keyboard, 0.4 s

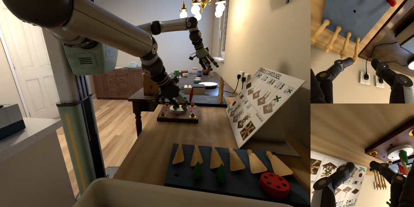R 98 234 653, 48 80 36, -57 -3 82, 30, tips 0 -25 146, 23 101 131, 0 22 147, -23 103 129. L 358 130 1132, 39 92 9, -23 0 97, 34, tips 0 27 145, 23 -103 129, 0 -25 147, -23 -103 129. Base. Camera 371, -2 32 95, 100 5 0

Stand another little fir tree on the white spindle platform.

R> d5 f3 s97 k4 e25 j10
